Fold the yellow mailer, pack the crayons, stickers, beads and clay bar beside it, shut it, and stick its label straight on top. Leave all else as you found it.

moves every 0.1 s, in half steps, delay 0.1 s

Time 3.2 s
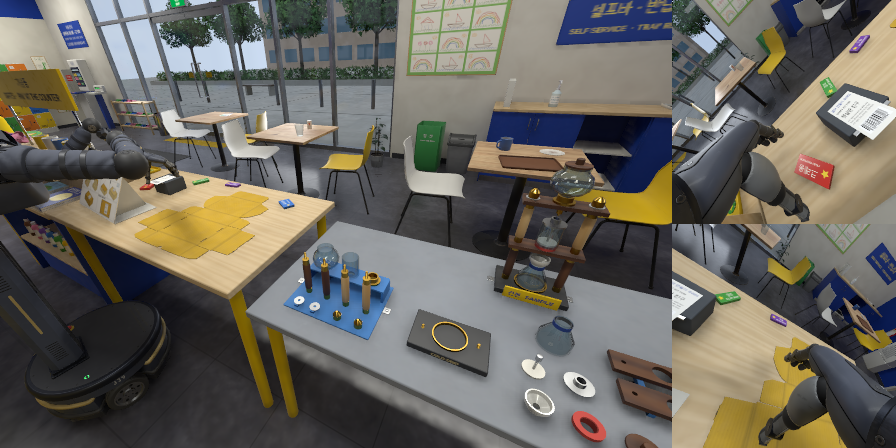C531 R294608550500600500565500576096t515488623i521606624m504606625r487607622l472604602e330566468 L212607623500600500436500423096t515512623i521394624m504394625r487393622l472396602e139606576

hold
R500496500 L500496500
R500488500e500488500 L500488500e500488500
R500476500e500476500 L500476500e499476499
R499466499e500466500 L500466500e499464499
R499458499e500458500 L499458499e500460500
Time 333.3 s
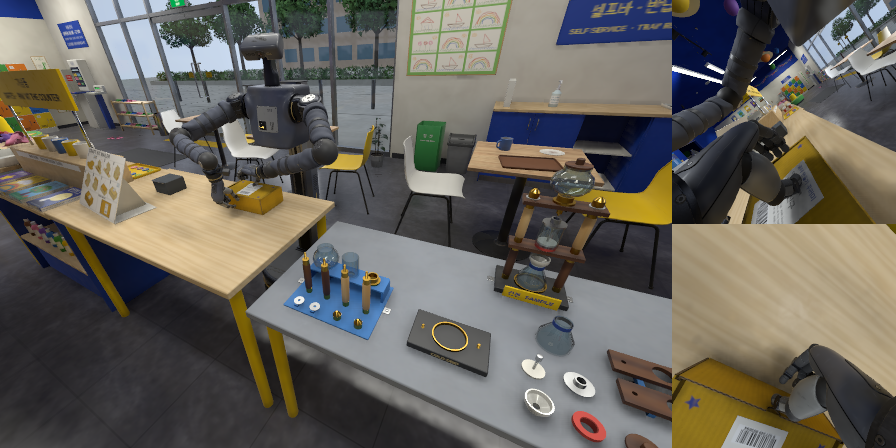C531 R375637540540571558461571441008t515531625i515563625m507544574r490540566l478539560e309573585 L385624571454582534566557452037t521478623i521426625m504426625r488425622l472423609e484570502

L477508453t492513501
L476508454t491513501
L476510454t490513501
L479510457t491513500
L487508471t491513500
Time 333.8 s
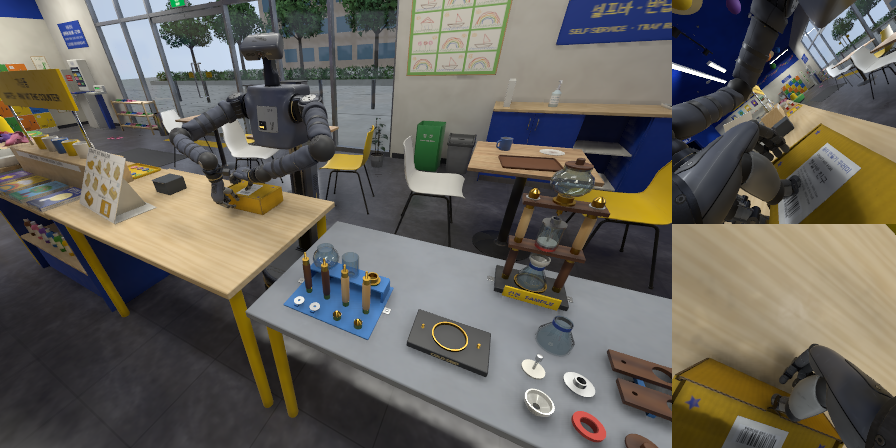C531 R375637540540571558461571441008t515531625i515563625m507544574r490540566l478539560e309573585 L379624559454582534566557452038t517479624i521426625m504426625r488425622l472423609e482567501

L495508486
Lt493513500
hold
R499500496t500496500i500503500 L499506496t495518500i500495500m500495500r500495500l500495500
R492490483t500488500i500512500 L499492496t495529498i500487500m500487500r500487500l500487500
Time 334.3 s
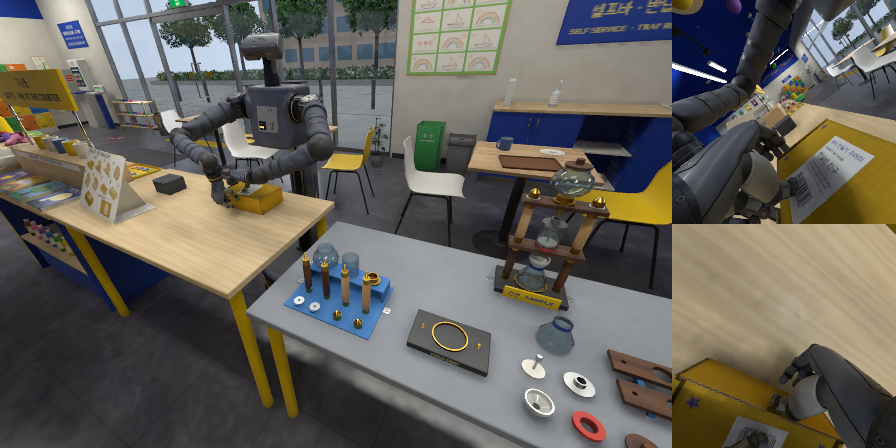C531 R375637540540571558461571441008t515531625i515563625m507544574r490540566l478539560e310573585 L378624557454582534566557452039t513480624i521426625m504426625r488425622l472423609e482567501

R485472470499500501500t500480500i500520500 L500478494t496533497i500486500m500486500r500486500
R487448471494500505500t500478500i500522500 L512470489t499528496l501495499
R491426478487500510500 L525466482t502517497l500498499
R493410484481500512500 L546466470t504495501
R495404489480500514500e489440494 L566472460t504486503
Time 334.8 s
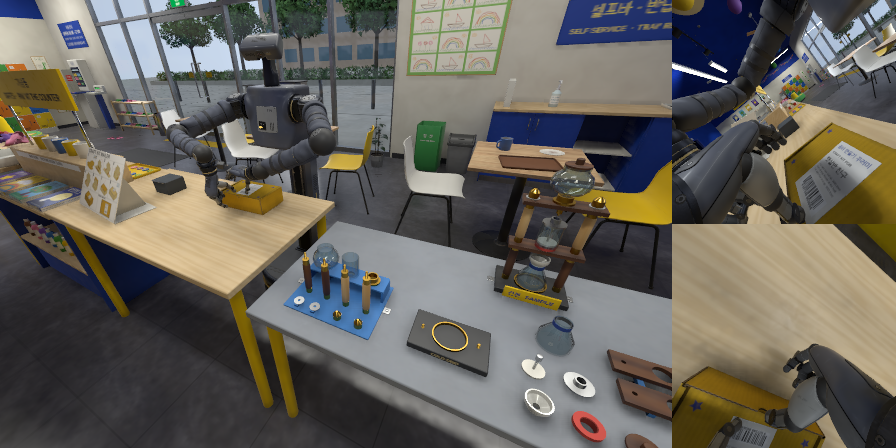C531 R371624534536576553457564437046t515505625i515588626m506544574r490540566l478539560e308564582 L382617554453582534567557452088t511514621i521411626m504411625r488410622l473413610e489558500

R496402490481500515500e492438494 L574476453t503484503
R496410490484500512500e495444494 L575478451e584470531
R499446493490500507500 L574478450e578470533
R499484499 L572478451e572470536
L572476451
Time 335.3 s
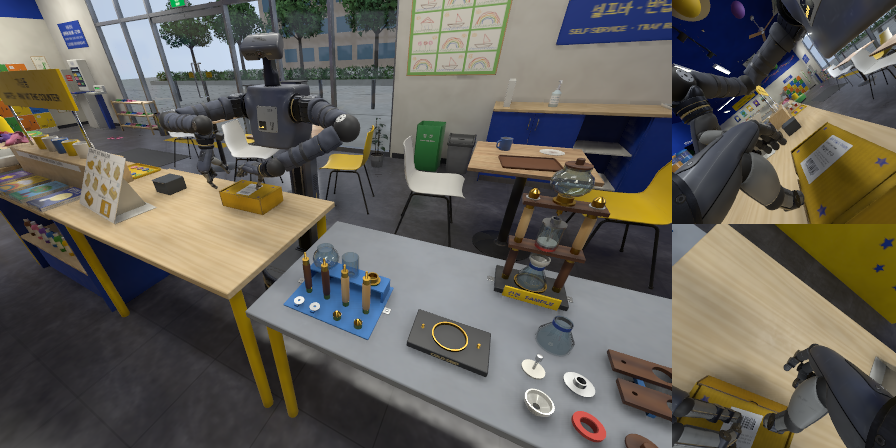C531 R370603531528587541451550428048t515504625i515589626m506544574r490540566l478539560e307552581 L402610540453582533566558452071t514497624i521411626m504411625r488410622l473413610e511549509

L568480455
L542488472
L513496490
hold
L497500500
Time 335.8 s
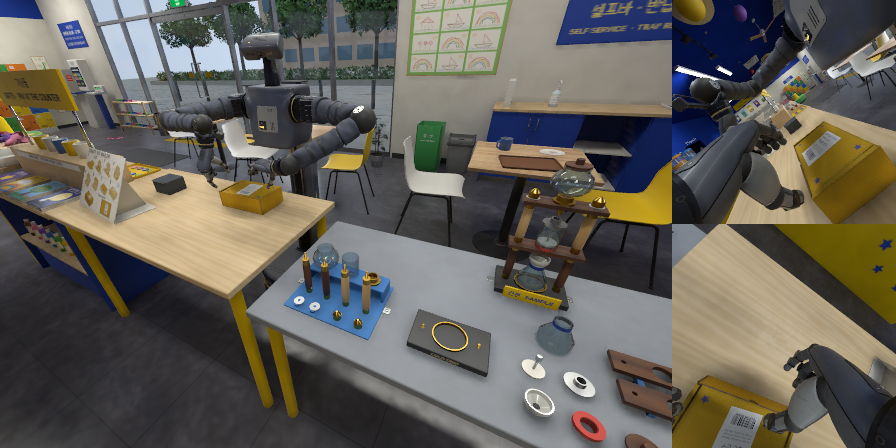C531 R370604531528587541451550429048t515504625i515589626m506544574r490540566l478539560e307552581 L414607533453582534566558452071t515496625i521411626m504411625r488410622l473413610e519547515

R500500500
hold
hold
R501500501 L501500499
hold
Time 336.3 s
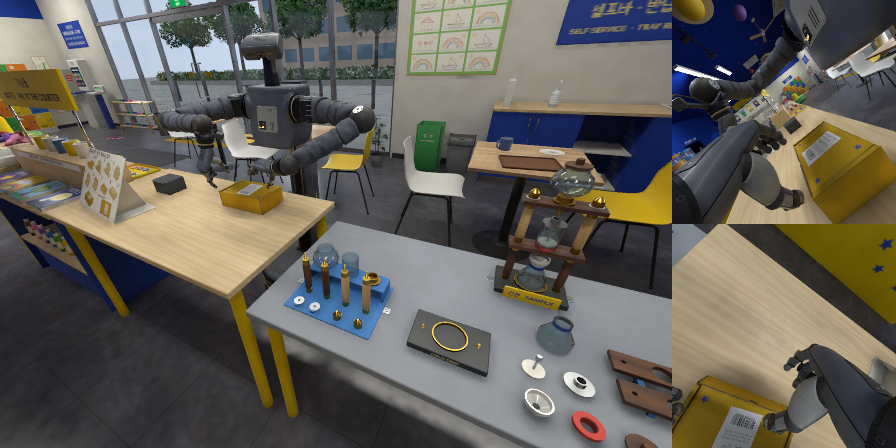C531 R370604531528587541451550429048t515504625i515589626m506544574r490540566l478539560e307552581 L414607533453582534566557452071t515496625i521411626m504411625r488410622l473413610e519547515

hold
hold
hold
hold
hold
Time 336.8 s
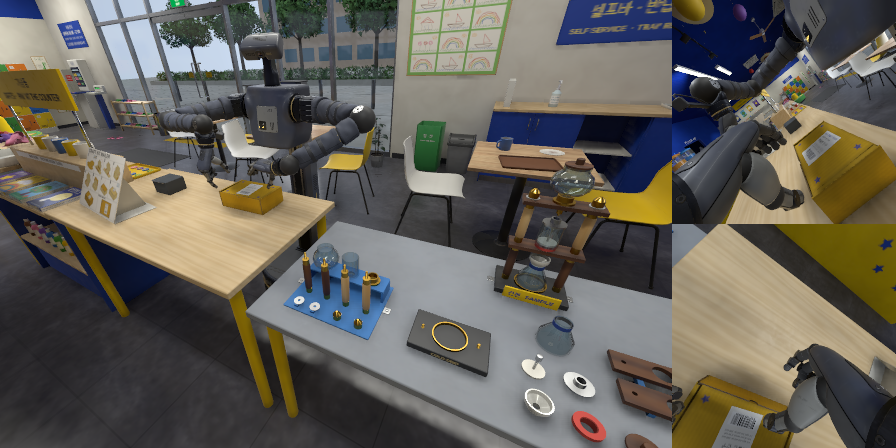C531 R370604531528587541451550429048t515504625i515589626m506544574r490540566l478539560e307552581 L414607532453582534567557452071t515496625i521411626m504411625r488410622l473413610e519547515

hold
hold
hold
hold
hold
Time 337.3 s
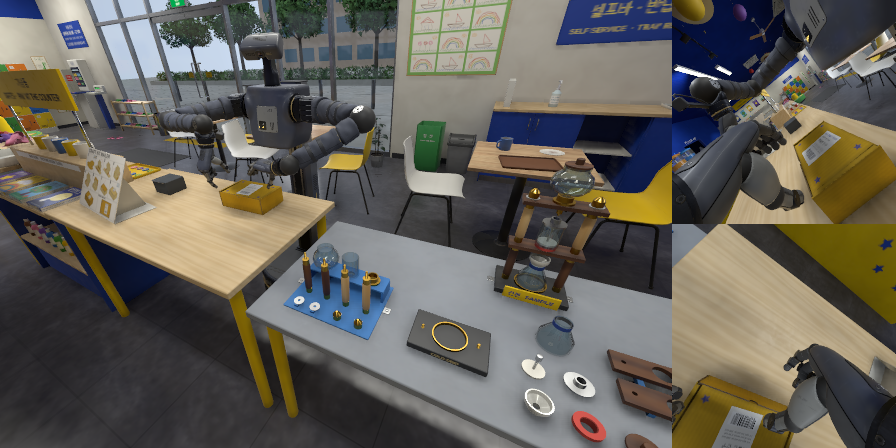C531 R370604531528587541451550429048t515504625i515589626m506544574r490540566l478539560e307552581 L414607532453582534567557452071t515496625i521411626m504411625r488410622l473413610e519547515

done
